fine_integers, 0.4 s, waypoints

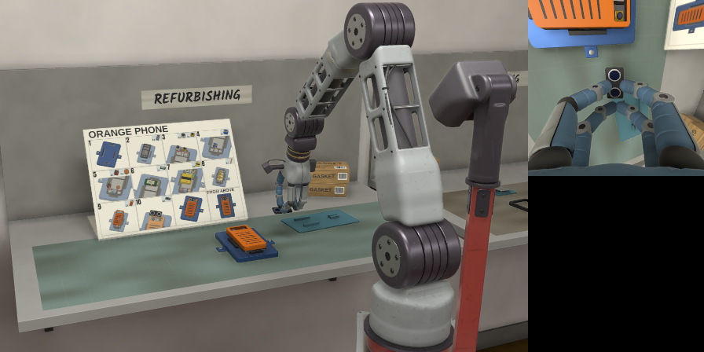R 600 -454 91, 15 -26 -95, 46 -84 30, 10, tips 18 -13 146, 18 13 146, -18 6 146, -18 -5 146. Base. Camera 437 1169 661, 14 -95 -29, -99 -14 1
60042,-45355,9118,27607,7032,1229,1023,1846,-1293,14592,1842,1331,14574,-1842,589,14584,-1842,-539,14589,0,0,0

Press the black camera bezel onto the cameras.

69164,-43352,7224,29460,8062,646,0,1846,-603,14340,1842,257,14141,-1842,-581,14049,-1842,627,14052,-12,-4,-1
